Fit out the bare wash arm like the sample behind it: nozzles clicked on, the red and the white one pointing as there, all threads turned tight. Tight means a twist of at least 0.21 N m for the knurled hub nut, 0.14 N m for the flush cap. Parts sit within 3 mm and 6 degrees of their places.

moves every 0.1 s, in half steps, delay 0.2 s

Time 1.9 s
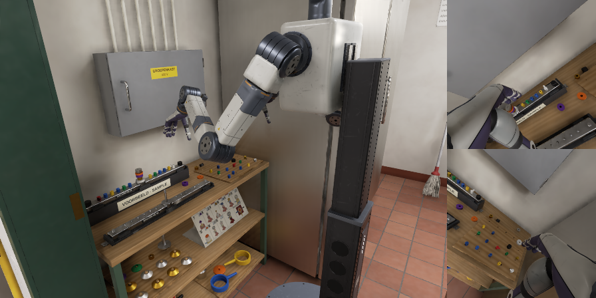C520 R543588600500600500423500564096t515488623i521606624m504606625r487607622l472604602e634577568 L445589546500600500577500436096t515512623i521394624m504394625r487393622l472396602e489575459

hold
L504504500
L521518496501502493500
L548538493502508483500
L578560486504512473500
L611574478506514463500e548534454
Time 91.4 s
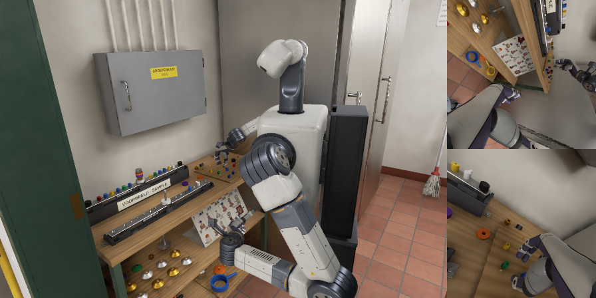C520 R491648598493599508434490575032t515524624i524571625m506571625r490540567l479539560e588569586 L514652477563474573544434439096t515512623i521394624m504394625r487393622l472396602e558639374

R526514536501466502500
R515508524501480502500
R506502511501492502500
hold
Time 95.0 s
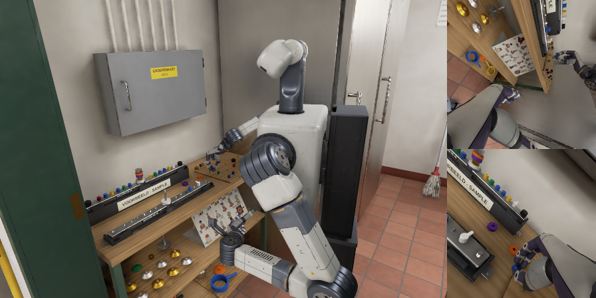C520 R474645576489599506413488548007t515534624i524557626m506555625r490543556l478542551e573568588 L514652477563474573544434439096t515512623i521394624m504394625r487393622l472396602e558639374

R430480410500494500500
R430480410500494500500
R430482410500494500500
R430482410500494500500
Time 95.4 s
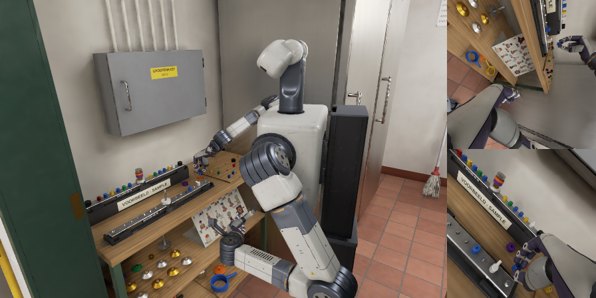C520 R460641557489599506411488544007t515534624i524557626m506555625r490543556l478542550e552568588 L514652477563474573544434439096t515512623i521394624m504394625r487393622l472396602e558639374

R429480408500494500500e394494470
R430480410500494500500e395490460
R430480410498494501500e399488454
R430482410498494501500e406492450
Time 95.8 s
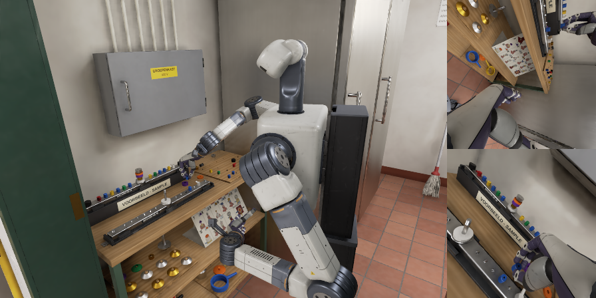C520 R445637539489599506409488541007t515534624i524557626m506555625r490543556l478542550e531567582 L514652477563474573544434439096t515512623i521394624m504394625r487393622l472396602e558639374

R430480410500494500500i498494497m500497499
R429484408500494500500
R430492410
R437516418501496502500
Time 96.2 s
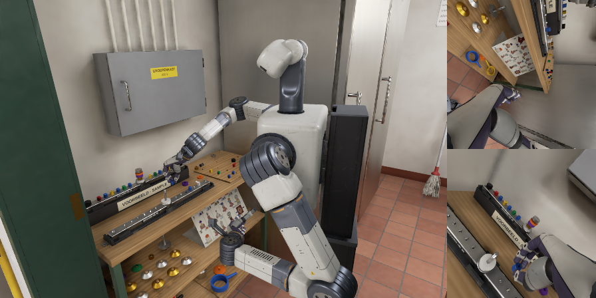C520 R431633520489599505408488537007t515534624i524558625m506555625r490543556l478542550e511566570 L514652477563474573544434439096t515512623i521394624m504394625r487393622l472396602e558639374

R450548434501496502500
R464564453500496500500
R477558469t501512496i498493498m500496498
R485540481t501513496i498492498m500495498
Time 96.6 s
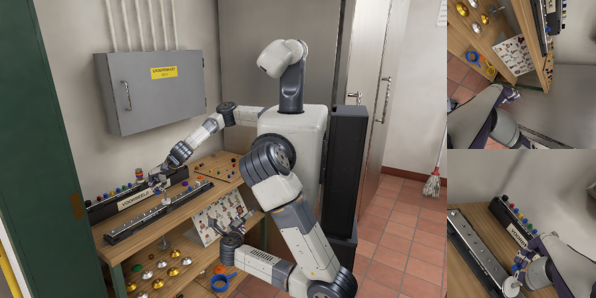C520 R420641505489599505407488534007t515534624i524558625m506555625r490543556l478542550e499572557 L514652477563474573544434439096t515512623i521394624m504394625r487393622l472396602e558639374

R492522489t500509497i499494498m500497498
R495510496i499493498
R497502499m500497499
hold
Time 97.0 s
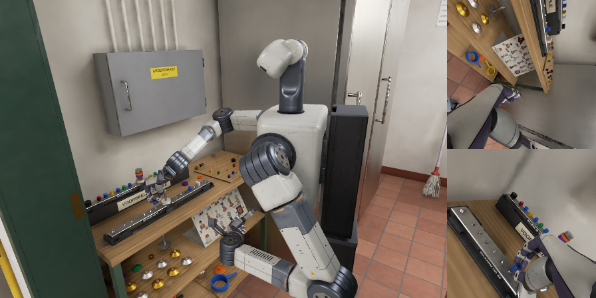C520 R418647502489599505407488534007t515534624i524558625m506555625r490543556l478542550e496575554 L514652477563474573544434439096t515512623i521394624m504394625r487393622l472396602e558639374

hold
R503512501t501513496i498492497m500495498
R504524503m500494497
R502526504500498500500t502514496
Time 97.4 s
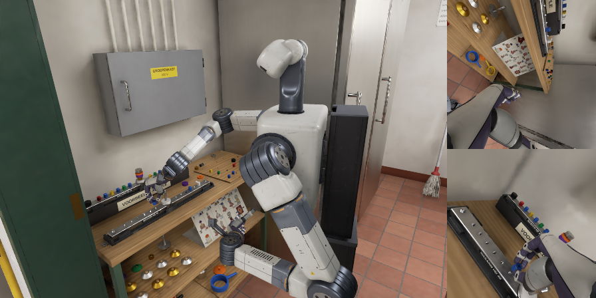C520 R418648502489599504407488534007t515534624i523557625m506555626r490543556l478542550e496576554 L514652477563474573544434439096t515512623i521394624m504394625r487393622l472396602e558639374

R501520502
R499516503496500493500
R497514504494500485500
R496514505494500480500t501516495i498490497
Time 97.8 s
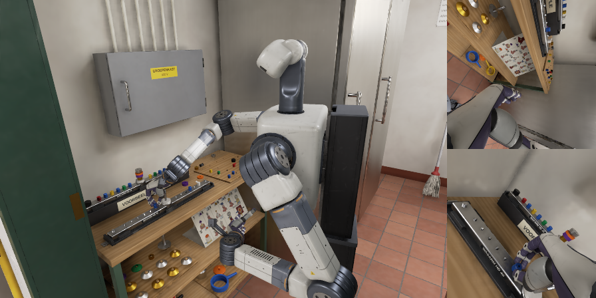C520 R418651503490599504406489534007t515534624i523558625m506555625r490543556l478542550e497578553 L514652477563475573544434439096t515512623i521394624m504394625r487393622l472396602e558639374

R495516503494500485500t501518494i498489496m500493497
R503518501501500502500t502520493i498488495
R511518499509500522500i498489495
R514520497512500532500
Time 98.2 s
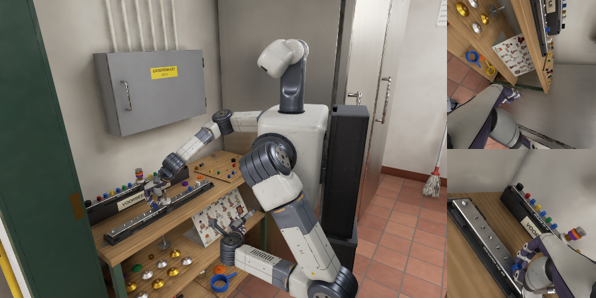C520 R418652503497600501406496534006t515534624i523557625m506555625r490543556l478542550e496577553 L514652477563474573544434439096t515512623i521394624m504394625r487393622l472396602e558639374

R514522497511500530500
R504520500504500507500
R496520505494500480500
R489518506489500465500
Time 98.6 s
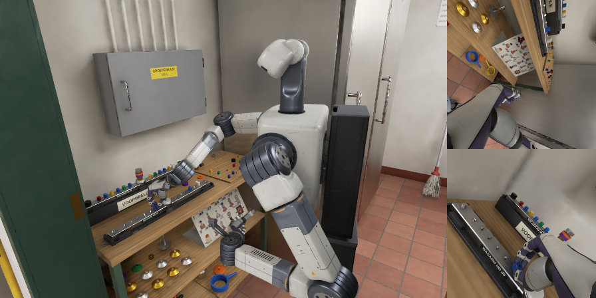C520 R419652503479597508408478533006t515535624i523558625m507556625r490543556l478542550e497580554 L514652477563475573544434439096t515512623i521394624m504394625r487393622l472396602e558639374

R491518505488500468500
R499518503497500490500
R504518500506500511500
R506514499506500515500
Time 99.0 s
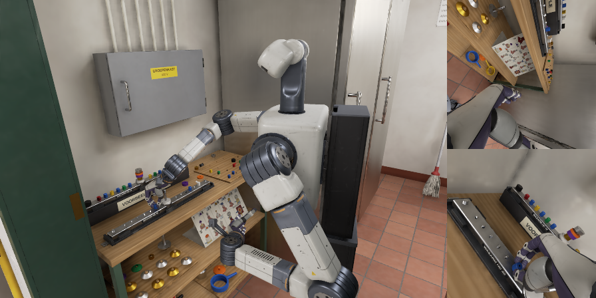C520 R418652503495600502406495533006t515535624i523558625m507555625r490543556l478542550e496577553 L514652477563475573544434439096t515512623i521394624m504394625r487393622l472396602e558639374

R504510500
R501506502
R500502500
hold
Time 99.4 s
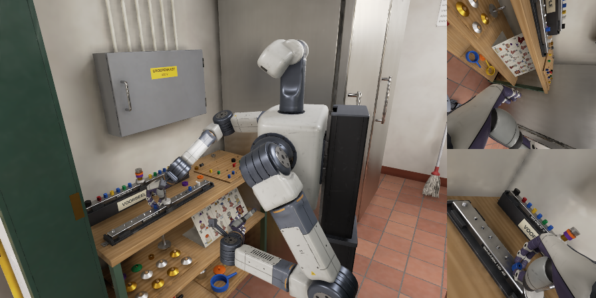C520 R418652503488599504407487533006t515535624i523558625m507555625r490543556l478542550e497578554 L514652477563474573544434439096t515512623i521394624m504394625r487393622l472396602e558639374

hold
R501506502t502522491i498486495m499490495
R501510502t503524490m499489495
R499514503499500494500t503525489i497485494
R497520504496500488500m499489495
R497522504496500484500
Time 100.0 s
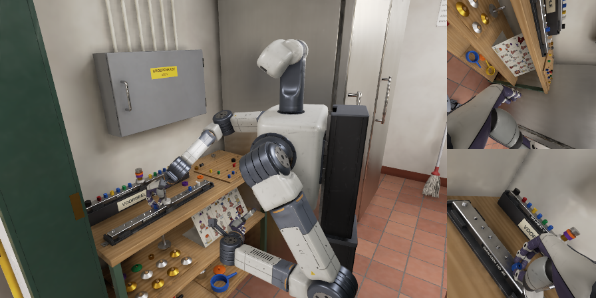C520 R418652503488599504407487533005t516535624i525557625m506555625r490543556l478542550e497578553 L514652477563474573544434439096t515512623i521394624m504394625r487393622l472396602e558639374

R497526504497502486500
R504526503502502499500
R510528502506500515500i497487495m499488493
R512528501509500522500
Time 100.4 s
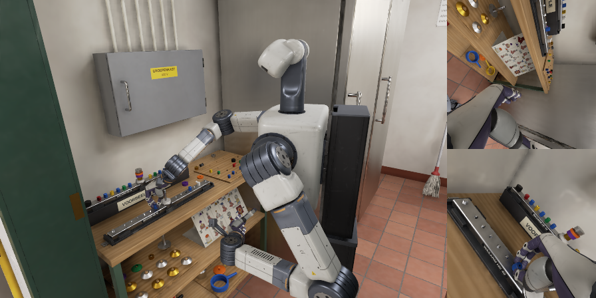C520 R418653503495600502406495534005t515535623i524557625m506554625r490543556l478542550e496578552 L514652477563475573544434439096t515512623i521394624m504394625r487393622l472396602e558639374

R511528499508500520500
R504522503502500504500
R498520505495500487500
R496514505495500482500
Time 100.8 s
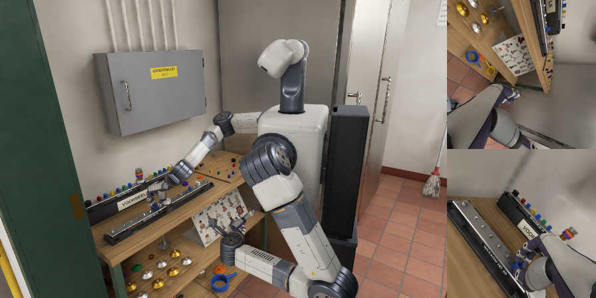C520 R419654503480598507408479533004t516537623i525559626m505554624r490543556l478542550e497580554 L514652477563475573544434439096t515512623i521394624m504394625r487393622l472396602e558639374

R497508504
R499504503
R499500503
R499500503
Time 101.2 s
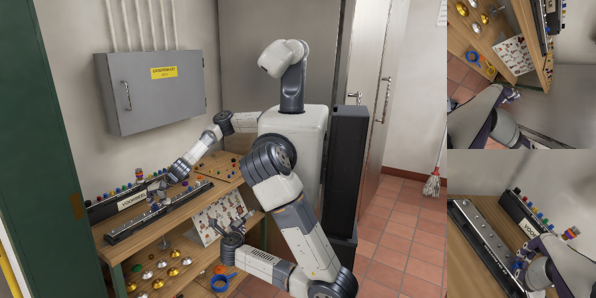C520 R419653503488599504407487533004t516537623i525559626m505554624r490543556l478542550e497578553 L514652477563474573544434439096t515512623i521394624m504394625r487393622l472396602e558639374

R499500503
Rt502520492i497487495m500491496
Rt501516494i497489496m500493497
Rt501517494m500492496
Rt501509497i499494498m500496498
R500500500t500501500i501500500m500500499
Rt500498500i500502500m500502500
Rt500497500i500504500m500504500
Rt499490500i499510500m500513500r500499502l500499501
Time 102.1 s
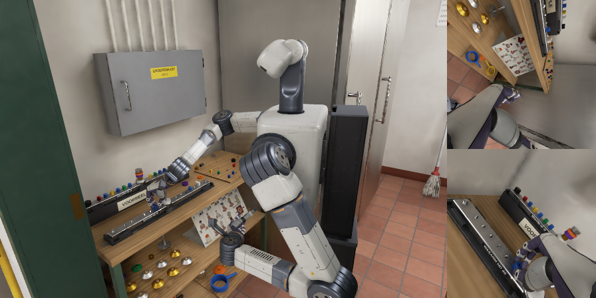C520 R419653503489599504407488533007t516535623i525560626m505555625r490543556l478542550e497578553 L514652477563474573544434439096t515512623i521394624m504394625r487393622l472396602e558639374

R499498498t499487500i499511499m500517500r500497503l501498505
R499486498t499492501i499507500m501512501r500498506l500498504
R499468498i499502500m501504501r500499504l500500504
R505458506500506500500l500499504
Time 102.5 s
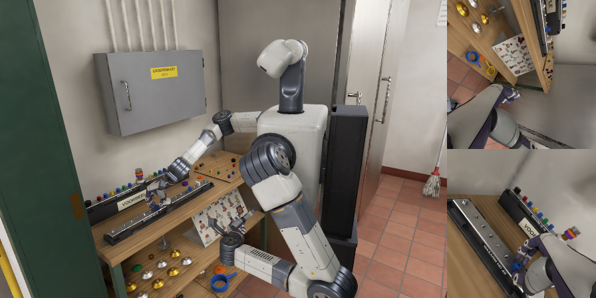C520 R418653503489599504407488533030t515524624i524570625m505569625r490541558l478540553e496578553 L514652477563474573544434439096t515512623i521394624m504394625r487393622l472396602e558639374

R518456518500518500500i500499500m500499500r500500502l501499504
R528450528500528500500r500500502
R536446535500536500500r500500502
R538452539500540500500r500500502l500500501
